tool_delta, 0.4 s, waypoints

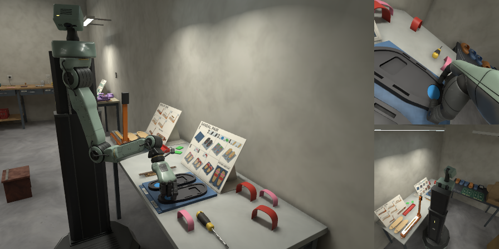R -79 616 1000, 1 100 -1, 49 -1 -87, 32, tips 20 21 132, 21 91 133, 8 52 89, -13 49 79. Base. Camera 644, 0 26 97, 100 -1 0

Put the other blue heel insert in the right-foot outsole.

R512473477501501500509t500495505i498506505m500500500r500500500 B500500500
